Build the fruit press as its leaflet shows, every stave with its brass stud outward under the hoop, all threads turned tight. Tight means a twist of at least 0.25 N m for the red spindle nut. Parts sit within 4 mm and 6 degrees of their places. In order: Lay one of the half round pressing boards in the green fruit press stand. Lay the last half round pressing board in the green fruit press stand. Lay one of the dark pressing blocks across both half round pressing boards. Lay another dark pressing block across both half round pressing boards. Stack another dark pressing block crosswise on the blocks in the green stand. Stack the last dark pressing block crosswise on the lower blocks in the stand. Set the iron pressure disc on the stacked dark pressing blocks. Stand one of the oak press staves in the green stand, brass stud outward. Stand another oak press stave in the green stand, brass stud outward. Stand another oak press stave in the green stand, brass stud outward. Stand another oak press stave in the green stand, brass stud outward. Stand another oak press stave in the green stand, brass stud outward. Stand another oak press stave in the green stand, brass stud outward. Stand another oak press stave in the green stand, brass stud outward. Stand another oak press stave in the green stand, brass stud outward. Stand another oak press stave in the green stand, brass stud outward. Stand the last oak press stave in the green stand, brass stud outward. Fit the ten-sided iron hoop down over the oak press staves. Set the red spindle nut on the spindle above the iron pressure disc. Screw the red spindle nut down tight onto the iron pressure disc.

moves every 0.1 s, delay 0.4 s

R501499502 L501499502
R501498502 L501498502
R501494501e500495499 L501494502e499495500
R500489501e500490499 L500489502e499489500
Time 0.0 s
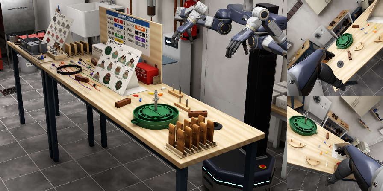C521 R563660884500600500406500465096t515488623i521606624m504606625r487607622l472604602e568631966 L626650794500600500594500535096t515512623i521394624m504394625r487393622l472396602e706652808

R500484501e500485500 L500484501e499485500
R501480502e500482500 L501480501e499482499
R501476502e500480499 L501476502e498478499
R501476502e500479499 L501475502e498477499
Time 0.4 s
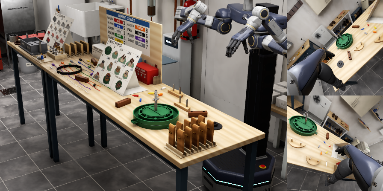C521 R563658884500600500406500465096t515488623i521606624m504606625r487607622l472604602e568630966 L626649794500600500594500535096t515512623i521394624m504394625r487393622l472396602e706651808

R501477501e500479499 L501476502e499478499
R501478501e500479499 L501477502e499478500
R501478502e500479500 L501478501e499479500
R501479502e500479500 L501478501e499479500
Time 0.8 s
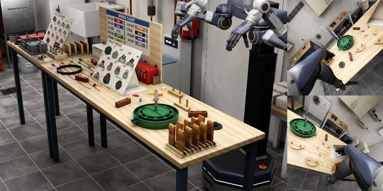C521 R563649884500600500406500465096t515488623i521606624m504606625r487607622l472604602e568622966 L626639794500600500594500535096t515512623i521394624m504394625r487393622l472396602e706643808

R501479502e500480500 L500478502e499479499
R501480502e500481499 L500480502e499480500
R501481502e500482499 L501481502e499482500
R500482501e500482499 L501481501e499483500
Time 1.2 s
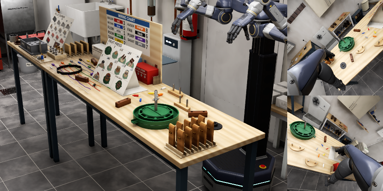C521 R563639884500600500406500465096t515488623i521606624m504606625r487607622l472604602e568612966 L626629794500600500594500535096t515512623i521394624m504394625r487393622l472396602e705633808

R501482501e500482499 L501481501e499482500
R501480502e500482499 L501480502e499481500
R501480502e500482500 L501481502e499482500
R501482502e500482500 L501482502e499483500
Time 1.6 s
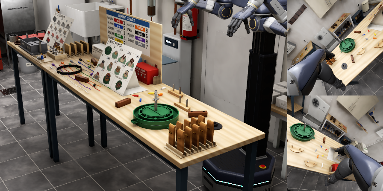C521 R563631884500600500406500465096t515488623i521606624m504606625r487607622l472604602e568603966 L626621794500600500594500535096t515512623i521394624m504394625r487393622l472396602e705624808

R501483502e499483500 L501483502e499483500
R501480502e500481499 L501479502e499480500
R500481501e500482499 L501480502e499481500
R500482502e500482499 L501481502e499482499
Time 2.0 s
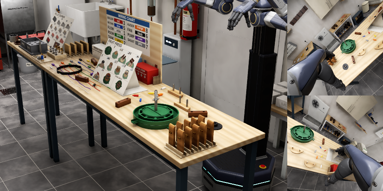C521 R563622884500600500406500465096t515488623i521606624m504606625r487607622l472604602e568595966 L626613794500600500594500535096t515512623i521394624m504394625r487393622l472396602e705616808

R501481502e500481500 L500480501e499481500
R501480502e500481499 L500480502e499481499
R501481502e499482499 L501481502e499482500
R501485502e499483500 L501485502e501484500
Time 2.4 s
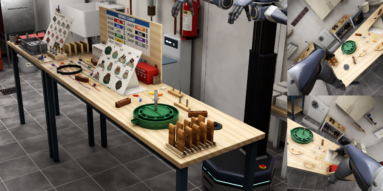C521 R563614884500600500406500465096t515488623i521606624m504606625r487607622l472604602e568587966 L626604794500600500594500535096t515512623i521394624m504394625r487393622l472396602e706608808

R501490502e499488500 L501490502e501489500
R501495501e500494499 L501494502
hold
hold
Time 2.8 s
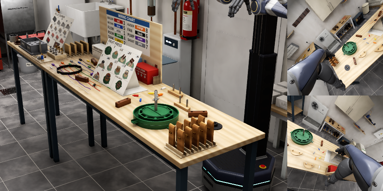C521 R563606884500600500406500465096t515488623i521606624m504606625r487607622l472604602e568578966 L626596794500600500594500535096t515512623i521394624m504394625r487393622l472396602e705599808

hold
L501499502
R501498503
hold
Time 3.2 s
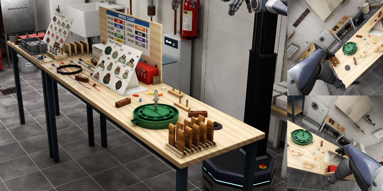C521 R563605883500600500406500465096t515488623i521606624m504606625r487607622l472604602e568575966 L626594794500600500594500535096t515512623i521394624m504394625r487393622l472396602e706597808

Li501500500r500513502l500503502
Li502500500m501500500r500540494l502524507
Li502500500m502500500r502560468l506556494
Lr503549450l507559464
Lr503522455l504535454
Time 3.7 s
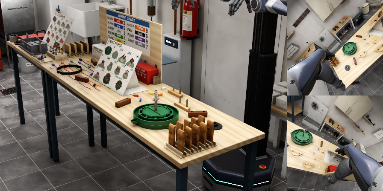C521 R563604884500600500406500465096t515488623i521606624m504606625r487607622l472604602e568575966 L626594794500600500594500535096t515512623i521394624m504394625r487393622l472396602e706597808

Lr501504477l501506469
Ll500499487
Lr500500498
Lr500499499
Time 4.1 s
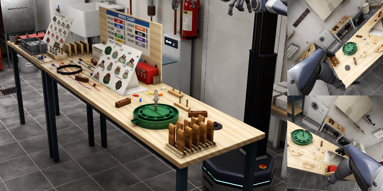C521 R563604884500600500406500465096t515488623i521606624m504606625r487607622l472604602e568575966 L626594793500600500594500535096t515512623i523394624m506394625r489456590l478454594e706597808

Ri501500500r500487501l500497502
Ri502500500m501500500r500460494l502476507
Ri502500500m502500500r502440468l506444494
Rm502500500r503452451l507441464
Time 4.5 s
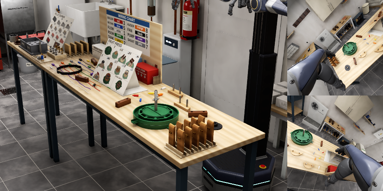C521 R563604884500600500406500465096t515488623i521606624m504606625r487607622l472604602e568575966 L626594794500600500594500535096t515512623i523394624m506394625r490460567l479461561e706597808

Rr502479456l504465454
Rr501496477l501494469
Rl500501487
Rt500501501i500497501m500498500r500500497 Lt500498501i500503501m500502500
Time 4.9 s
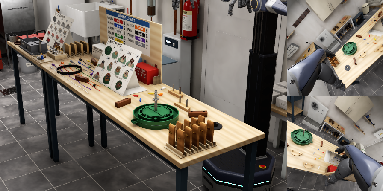C521 R563604884500600500406500465096t515488623i523605624m505606625r487561612l474573609e568575966 L626594793500600500594500535096t515512623i523394624m506394625r490460567l479461560e706597808

Rt500510501i500487501m500490500 L498500505t500490501i500513501m500510500
Rt500513501i500486501m500488500 L493502510500499500500t500489501i500514501m500512500
Rt500515501i501489500m500488500 L487513515501499501500t500487501i501511500m500512500
Rt500513500i501490500m500488500 L483526519502498501500t500488500i501503500m500512500
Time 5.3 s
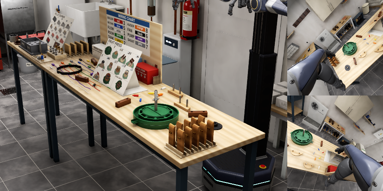C521 R563604884500600500406500465096t515488623i523606624m506606625r490540568l478539562e568575966 L626594794500600500594500535096t515512623i523394624m506394625r490460567l479461560e706596808

Rt500513500i500489500m500488500 L480535522t500495500i500504500m500505500e496518499
Rt500512500i500489500m500488500 L478539524501498501500t500496500i500504500m500505500
Rt500501500i500500499m500499500 L478541525502498501500
Rt500511499i500496499m500495499r500500498l500501498 L478541524502498501500t500495500i500501500r500500499l500499499
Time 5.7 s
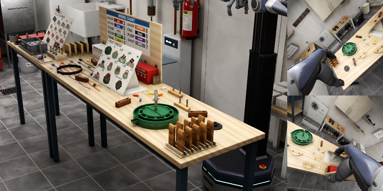C521 R563604884500600500406500465076t515501624i523591626m506594625r490540566l479539560e568575966 L622597797499600501593500536077t515500624i523409626m506406625r490460566l479461560e704598808

Rt500503500i500496500m500495500r500500499l500501500 L478541524502498501500t500501500e489521500
Rt500503500m500495500r500500501 L479541524501498501500t500496500i500503500m500503500e490519500
Rt500504500i500497500m500498500r500500501l501500500 L479541525501498501500t500501500i500501500m501500500
Rt501518497i499492499m500493498r500501498l501500498 L478540524502497501500
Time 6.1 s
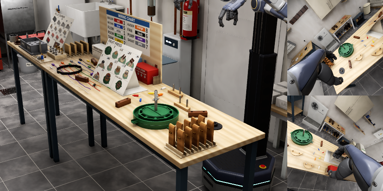C521 R563604884500600500406500465051t515514624i524579625m506581625r490540566l479539560e568575966 L613615807499600504592500539064t515493625i524414626m506414625r490460567l479461560e702607807

Rt500499500i499500500m500499500r500501500l500499500 L478540524502497502500
Ri500502501r500500501l500500501 L478541524m500499500e482522504
Rl500500501 L478541524501498501500e481520504
Ri501501500 L479541524502498501500
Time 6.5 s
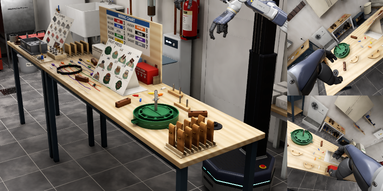C521 R563604884500600500406500465041t515519624i524575625m506577625r490540566l479539560e568575966 L603633817498600506591500542059t515490625i524415626m506416625r490460566l478461559e696617807

L479541524502498501500
L478541524501497501500
L478540524501498502500e479522511
L478541524501498502500e480521512
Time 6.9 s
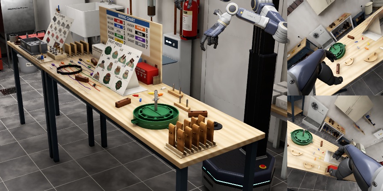C521 R563604884500600500406500465040t515520624i523575626m506575625r490540566l479539560e568575966 L592652827496599509589500545062t515492625i524415626m507415625r490460566l478461559e688627809

L478541524501498501500e479522515
L478541524501498501500e479522517
L479541523501497502500e480520518
L479541523502497502500e480519519
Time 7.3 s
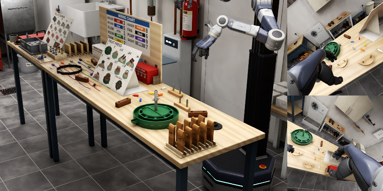C521 R563604884500600500406500465041t515519624i524575625m506575625r490540566l479539560e568575966 L582671837494599512588500548062t515492625i524415626m507415625r490460566l478461559e679638813

L478540523e478518520
L478541523501498501500e477516521
L480539521501497502500e479514520
L482536519502497502500e481511519
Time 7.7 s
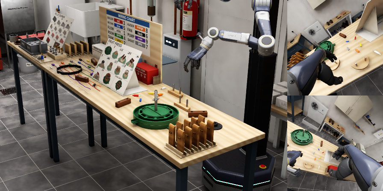C521 R563604884500600500406500465041t515519624i524575625m506575625r490540566l479539560e568575966 L572690848492599514586500551062t515492625i524415626m507415625r490460566l478461559e670647821

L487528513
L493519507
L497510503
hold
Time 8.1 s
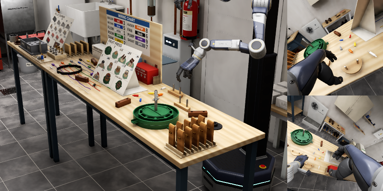C521 R563604884500600500406500465041t515519624i524575625m506575625r490540566l479539560e568575966 L562708858490598516585500553062t515492625i524415626m507415625r490460566l478461559e661654829

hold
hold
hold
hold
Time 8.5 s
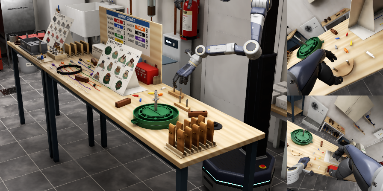C521 R563604884500600500406500465041t515519624i524575625m506575625r490540566l479539560e568575966 L558718862489598517584500555062t515492625i524415626m507415625r490460566l478461559e657657834

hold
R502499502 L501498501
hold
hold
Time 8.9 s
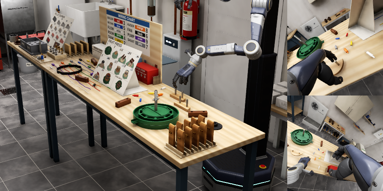C521 R563604884500600500406500465041t515519624i524575625m506575625r490540566l479539560e568575966 L558718862489598517584500555062t515492625i524415626m507415625r490460566l478461559e657657834

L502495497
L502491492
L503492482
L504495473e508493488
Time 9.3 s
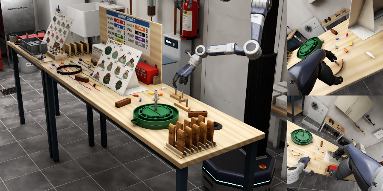C521 R563604884500600500406500465041t515519624i524575625m506575625r490540566l479539560e568575966 L558717862489598517584500555062t515492625i524415626m507415625r490460566l478461559e657657834

L504499470e508492488
L504504472501499500500e507494490
L503506481
L502506490
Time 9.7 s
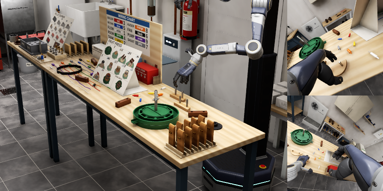C521 R563604884500600500406500465041t515519624i524575625m506575625r490540566l479539560e568575966 L558715856489598517584500555062t515492625i524415626m507415625r490460566l478461559e659656832

L501503496
hold
hold
hold
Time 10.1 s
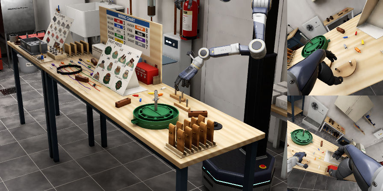C521 R563604884500600500406500465041t515519624i524575625m506575625r490540566l479539560e568575966 L559717845489598518583499555062t515492625i524415626m507415625r490460566l478461559e662653828

L501506502
L501513502
L501517501
L501520501
L501521501
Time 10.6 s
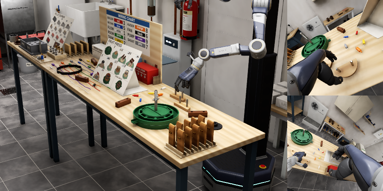C521 R563604884500600500406500465041t515519624i524575625m506575625r490540566l479539560e568575966 L559717845489598518583500555062t515492625i524415626m507415625r490460566l478461559e663653828

L501519501e495502505
L501515500499500501500e495501504
L501512501
hold
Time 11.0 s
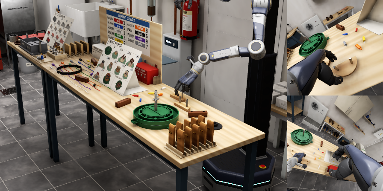C521 R563604884500600500406500465041t515519624i524575625m506575625r490540566l479539560e568575966 L559725845489598518583499555062t515492625i524415626m507415625r490460566l478461559e662656831

L501501501
L501499500500500500500
Lt500497500i500504500m500504500
Lt500489500i500511500m500512500
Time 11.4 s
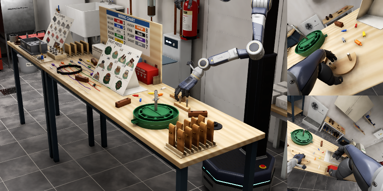C521 R563604884500600500406500465041t515519624i524575625m506575625r490540566l479539560e568575966 L559732845488598517583500555062t515492625i524415626m507415625r490460566l478461559e661657833

Lt500489500i500511500m500512500
Lt500490500i500505500m500505500
Lt500499499i500502499
Lt501491499i499506499m500504499r500500499l501500499
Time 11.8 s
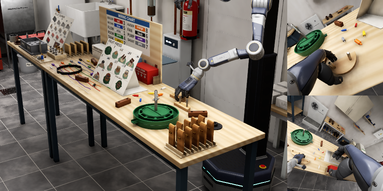C521 R563604884500600500406500465041t515519624i524575625m506575625r490540566l479539560e568575966 L560733845488598517583500555058t515490625i524417626m507417625r490460566l478461559e661657833

Lt501484497i499510498m499509497r500500497l501500497
Lt502480496i499510498m499509497
Lt502479496i499512498m499510497r500500497l500500497
Lt502480496i499512498m500509498r500500497
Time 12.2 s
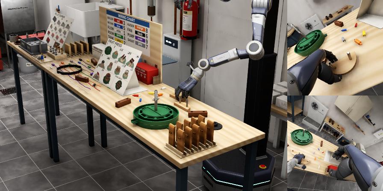C521 R563604884500600500406500465041t515519624i524575625m506575625r490540566l479539560e568575966 L560733845488598517583500555046t515485625i524424625m507424626r490460566l478461559e661657833

Lt502482496i499514498m500507499l500499498
Lt501492499i499510499m500505500r500500497l501499498
Lt499504502i500501501m500501501l500499498
Lt499508503m500499502r500499498l500499498
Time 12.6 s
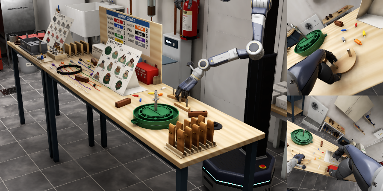C521 R563604884500600500406500465041t515519624i524575625m506575625r490540566l479539560e568575966 L560733845488598517583500555034t515478624i524427625m506430624r490460562l479460556e661657833

Lt499507502i501493501m500494502
Lt499509501i501492501m500493501r500500508l501502507
hold
hold
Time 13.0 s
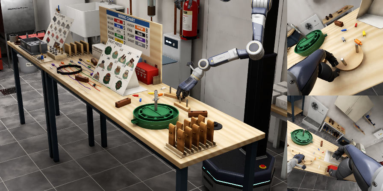C521 R563604884500600500406500465041t515519624i524575625m506575625r490540566l479539560e568575966 L560733845488598517583500555015t516467622i523438624m506437624r491460559l479459553e661657833

Lt500504500i500496500m500497500l500500501
Lt501511500i500488500m500489500
Lt501514500i500486500m500486500
hold
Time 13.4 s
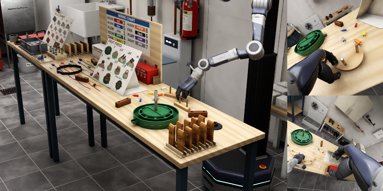C521 R563604884500600500406500465041t515519624i524575625m506575625r490540566l479539560e568575966 L560733845488598517583500555032t515476624i524430625m506430625r491460566l479461559e661657833

hold
hold
hold
hold
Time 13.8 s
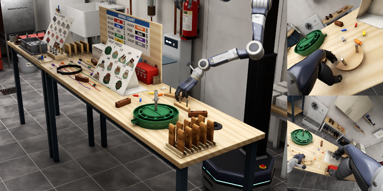C521 R563604884500600500406500465041t515519624i524575625m506575625r490540566l479539560e568575966 L560733845488598517583500555056t515488624i524417625m506417625r491459566l479461559e661657833

L501498501
L501491501
L501482501
L501474501
L500470501
L500474501e499492489
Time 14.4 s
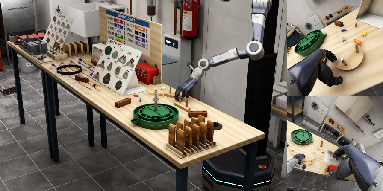C521 R563604884500600500406500465041t515519624i524575625m506575625r490540566l479539560e568575966 L560732845489598517583500555062t515492624i524415625m506415625r491459566l479461559e661657833

L501481501e498493491
L501489501
hold
hold
